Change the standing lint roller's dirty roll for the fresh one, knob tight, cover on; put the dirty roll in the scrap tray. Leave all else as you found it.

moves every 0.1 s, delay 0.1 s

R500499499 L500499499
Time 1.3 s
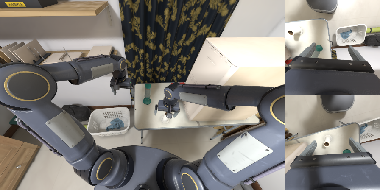C550 R543642325500600500401500512110e579538273 L476622352500600500401500513110e440538287

B502498505
B506494517
B512489534
B518485550
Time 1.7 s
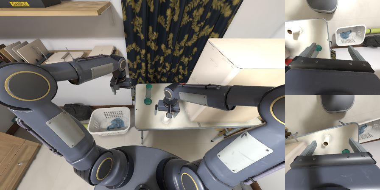C550 R543642325500600500401500512110e580538272 L476622353500600500401500513110e441538288

B522482561
B525479569
B526478570
B525479567
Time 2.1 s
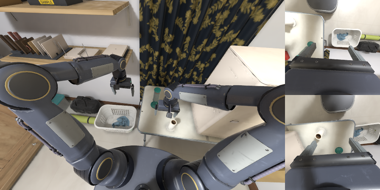C550 R543642325500600500401500512110e579538270 L476622353500600500401500513110e441538288

B521483558
B517486547
B510491530
hold
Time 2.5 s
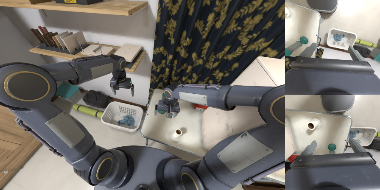C550 R543642325500600500401500512110e579538271 L475622352500600500401500513110e440538287

hold
hold
hold
hold
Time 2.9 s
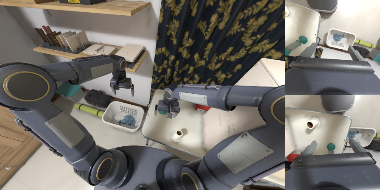C550 R543642325500600500401500512110e580538273 L476622352500600500401500513110e441538287

hold
hold
L507506501503503498466
L516515503507506496500
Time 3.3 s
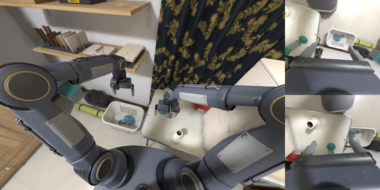C550 R543642325500600500401500512110e579538273 L476622352500600500401500513110e440538287

L527527506511510493500
L536535508515513490500
L541539509517514488500
R500500501500500500474 L543539510518515488500
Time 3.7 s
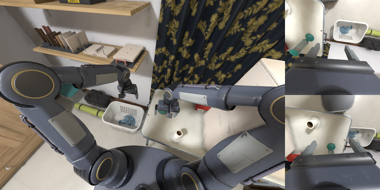C550 R543642325500600500401500512110e579538273 L488635356513598516405508529077e441539289

R503500508500501500500 L543539510518515488500
R506500518 L543540509518516487500
R510499531500502500500 L544540508518516487500
R512500542500504500500 L545539508519516487500
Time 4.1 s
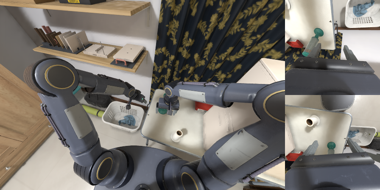C550 R544642331500600500401500513093e579538275 L506651360535587535416513552076e446542300

R514500547501504500500 L544538507519515488500
R514500548501504500500 L543538506518515488500
R514499547501504500500 L542537506518515488500
R514500548500504500500 L543539507519516488500
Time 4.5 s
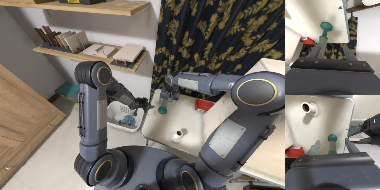C550 R550642351500600500402500519084e578543287 L525668364558568545432511572076e465553315

R514500547500504500500 L542538508518515488500
R513500545501504500500 L540538507516514489500
R510500535501503499500 L532532507510509493500
R507499524 L523525507
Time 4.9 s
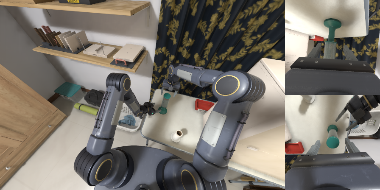C550 R556642370500600500403500525084e576552299 L542684366576547544449501586076e478577331

R503498512501501500500 L513514505
hold
R500499499 L500500500
hold
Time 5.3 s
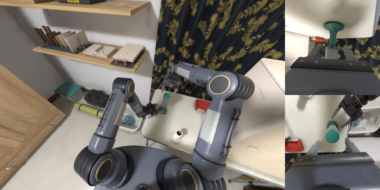C550 R557642375500600500404500526084e575556303 L547689369577545544450500587076e482587334

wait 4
R499499499
L499498499
R499498498 L499498498
hold
